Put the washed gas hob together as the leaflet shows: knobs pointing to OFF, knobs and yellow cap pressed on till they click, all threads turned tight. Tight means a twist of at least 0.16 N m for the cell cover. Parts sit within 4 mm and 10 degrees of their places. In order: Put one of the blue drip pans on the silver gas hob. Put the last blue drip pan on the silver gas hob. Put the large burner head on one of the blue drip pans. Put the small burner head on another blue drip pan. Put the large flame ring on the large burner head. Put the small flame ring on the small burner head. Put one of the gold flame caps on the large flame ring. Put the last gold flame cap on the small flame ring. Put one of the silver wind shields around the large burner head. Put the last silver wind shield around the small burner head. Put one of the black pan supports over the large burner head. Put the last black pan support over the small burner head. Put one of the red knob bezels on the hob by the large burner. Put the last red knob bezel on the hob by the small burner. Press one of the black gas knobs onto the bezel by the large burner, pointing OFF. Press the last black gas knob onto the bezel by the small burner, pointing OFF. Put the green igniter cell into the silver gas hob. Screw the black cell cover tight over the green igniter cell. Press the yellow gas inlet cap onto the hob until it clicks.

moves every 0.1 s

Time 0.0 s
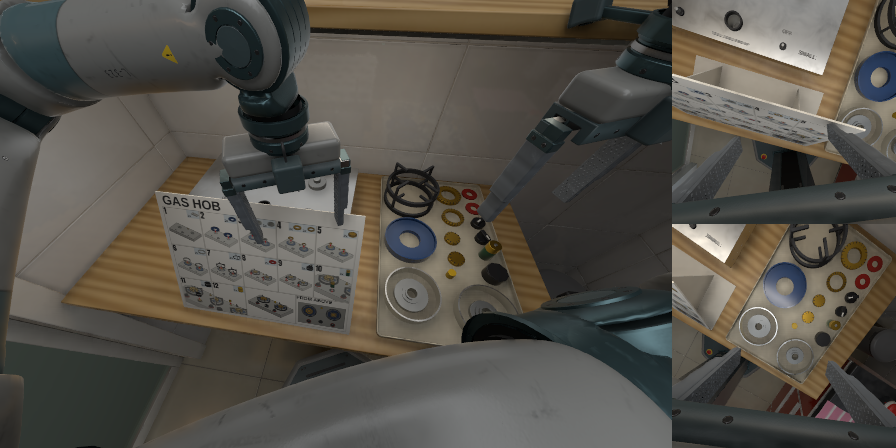C553 R571563305500600500596500527128e649499272 L485580307500600500596500527128e402526316

R499499498500500500474 L499499499
R505499496 L501495498
R515498493 L503489497
R524498489500502500500e521545499 L506483496
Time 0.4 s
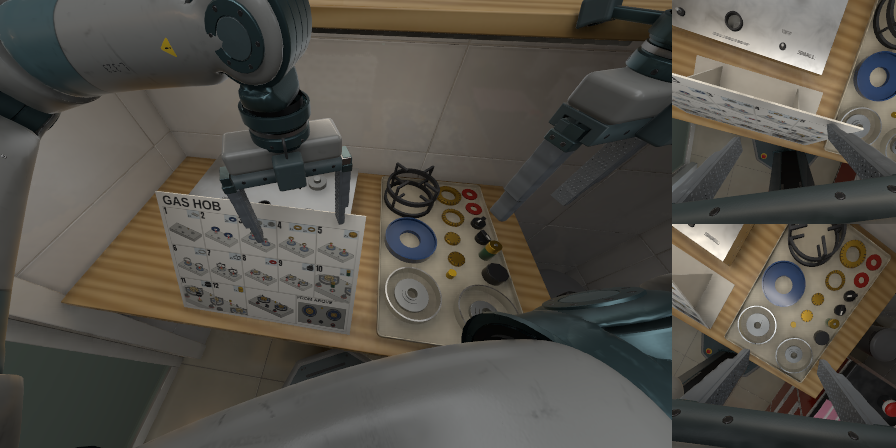C553 R574563304500600500596500527102e651502271 L486578306500600500596500527128e403525316

R530499487500504500500e524560504 L508478495
R532500485500507500500 L509475495
R532501484500508499500 L509474495
R528500486500508499500e510563518 L507477496
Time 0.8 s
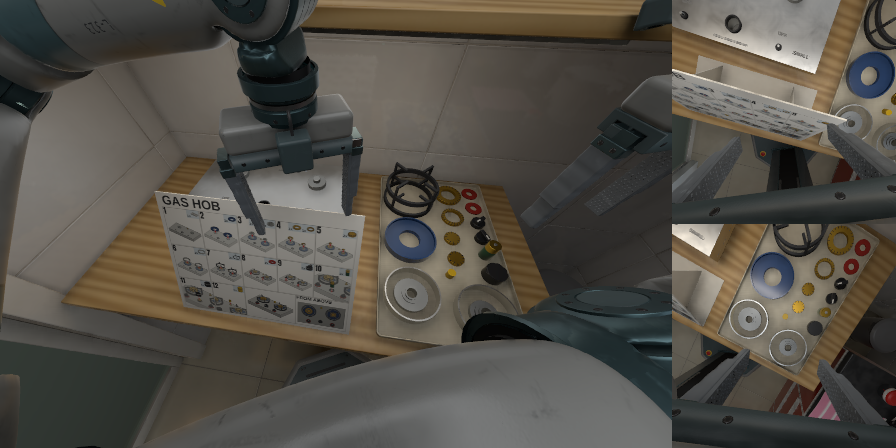C553 R584563300499600500598501520102e658524273 L489570305500600500596500527128e405520315

R522500489500506498500e506545512 L506481496e506482497
R516500491499505498500e504527504 L504485497e504482495
R513499492499504498500e503513493 L503487497e503480494
R512499493499503499500e504506485 L503488497e503482494
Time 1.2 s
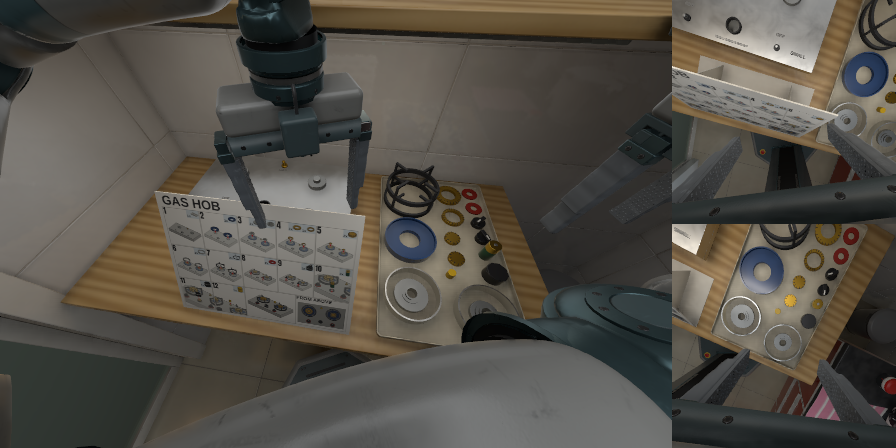C553 R590563297500600500599500514102e660536275 L490565305500600500596500527128e407514314

R512499493500503499500e505503479 L504487497e503482494
R512499494500503500500e505501475 L504487497
R512499494500504500500e505498471 L504488497
R511499494500504500500e504495469 L504488497
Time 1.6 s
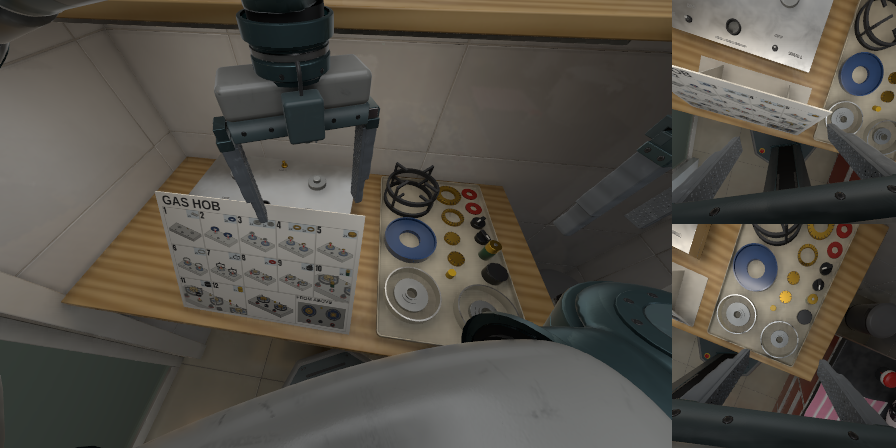C553 R594563296499600499599501511102e662536268 L492562304500600500596500527128e408509312

R511499493500504499500e504494469 L503488497
R511499493501504499500 L503488497
R517501491501505499500 L506482496
R533506487501510500500 L512467495
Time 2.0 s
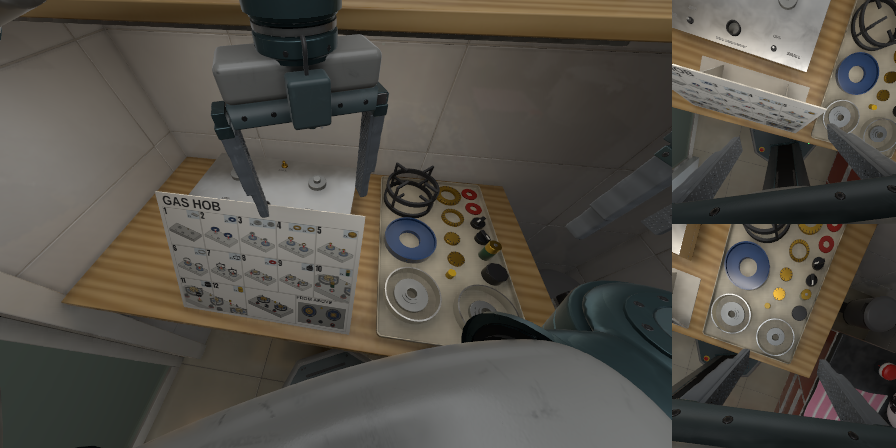C553 R599564294500600500600500506102e663534257 L494557304500600500596500527128e410506311

R548515483500515500500e496504408 L518451492
R554529483500518500500e487498396 L522440490e522452479
R551542487500520500500e479488402 L523437489e523448474
R545553493501520499500e479489423 L521439490500500499500e523451473
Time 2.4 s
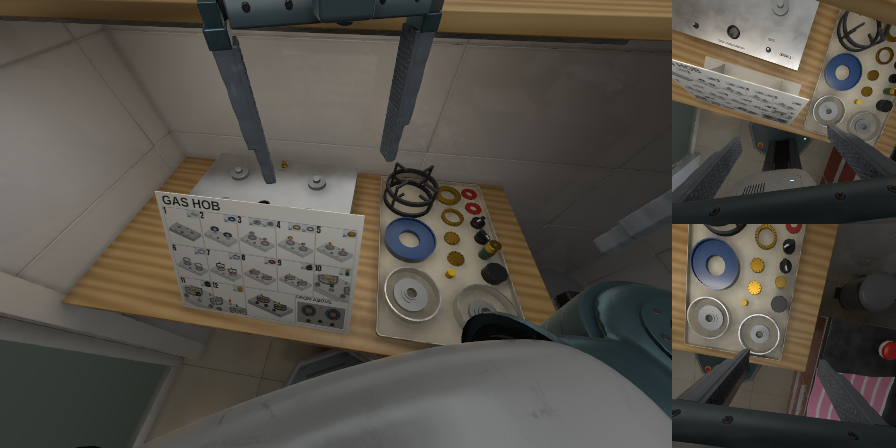C553 R614574290499600499599501486102e659534227 L500539301500600500596500527128e416493307

R541558497501520498500e483498446 L518447492e521456473
R538561501501520498500 L514458494e516463475
R535560507501520498500 L510471496e512474481
R530557519501520499500 L506484496
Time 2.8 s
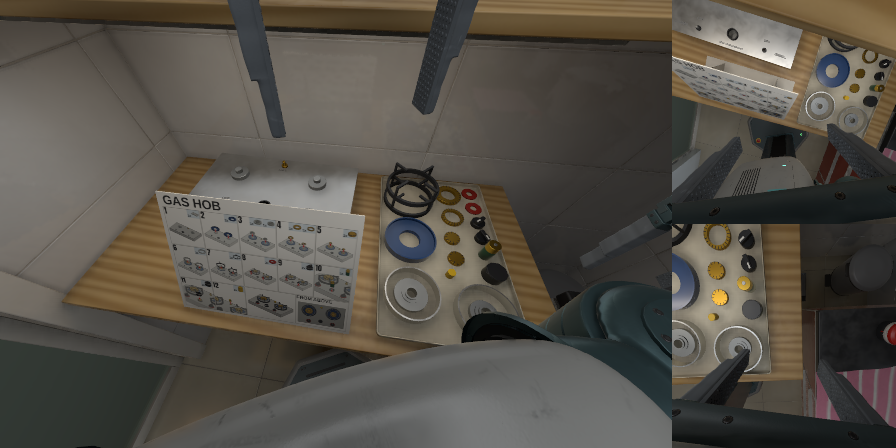C553 R627593291499600499593500464102e655535213 L505526300501600500596500527128e422480299

R521549534501519499500
R509537551501519499500
R498525563501520498500
R491517569501520498500e518507579
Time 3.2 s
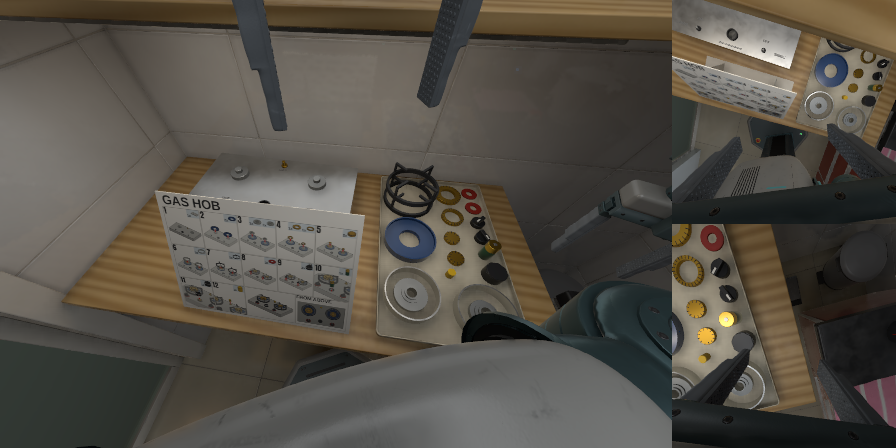C553 R630606307500600499583500444102e659536225 L506525300501600500596499527128e423479297

R488512570501520499500e514511580
R488511569501519499500e509512578
R489509561501517500500e504513569
R491507549501513500500
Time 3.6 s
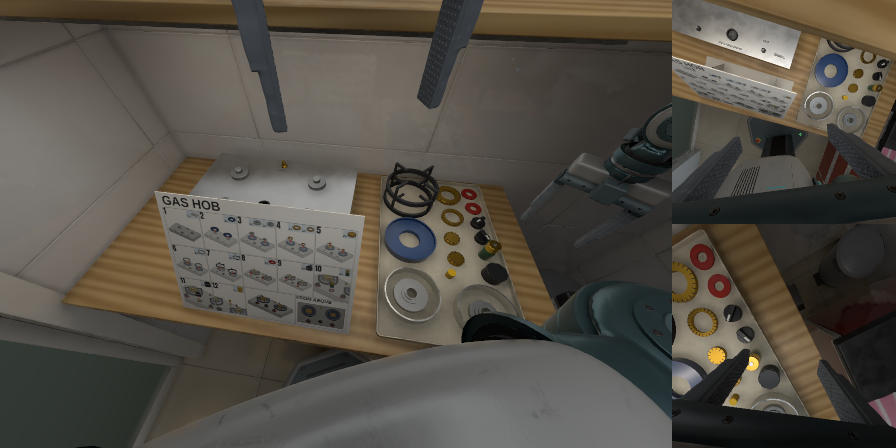C553 R627610328500600499570499429102e663540250 L506525299501600500596499527128e423479297

R493504533501509500500
R495501518 L499499498
hold
R499499501501501499500
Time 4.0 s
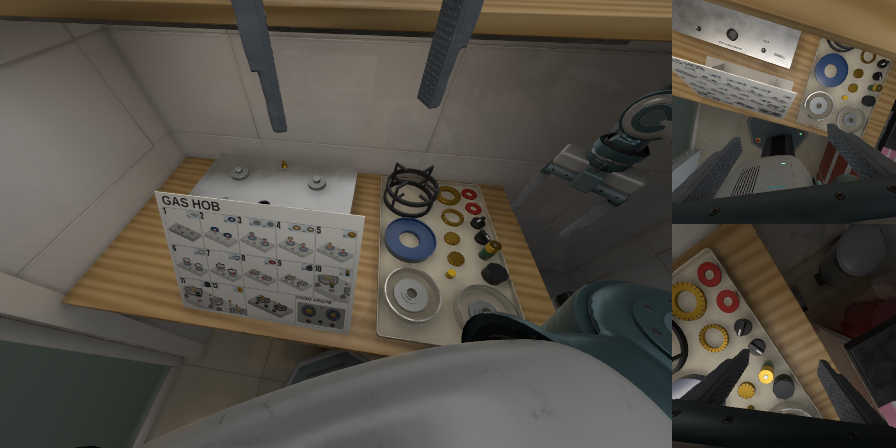C553 R626610335500600499566499425102e663542259 L506525299501600500596499527128e423479297

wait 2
R499499499
hold
L499499498
R498497498 L498498497
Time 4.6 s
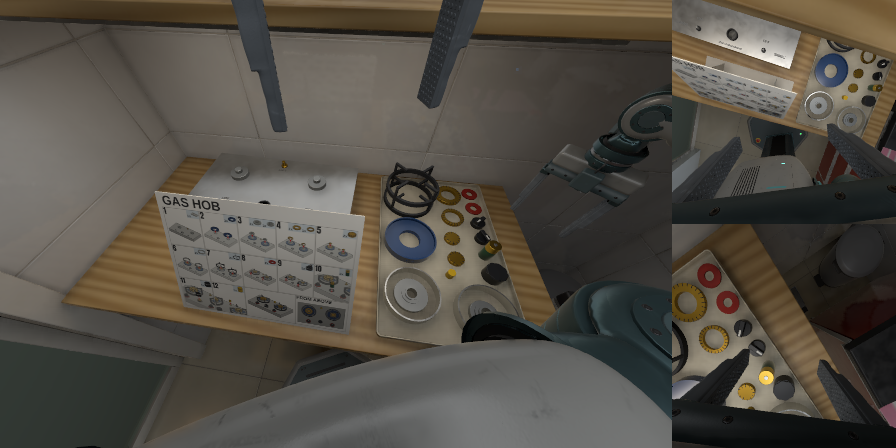C553 R626611335501600500565499424102e663542259 L506525299501600500596499527128e423479297

hold
hold
hold
hold
B500502500
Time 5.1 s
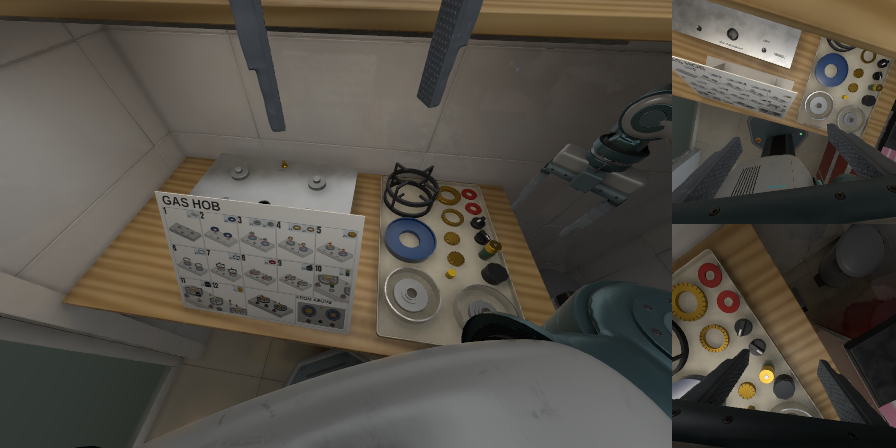C553 R626610335501600500565499424102e663542259 L505525299501600500596499527128e423479297

B502508499
B505519497
B509530495
B512541494
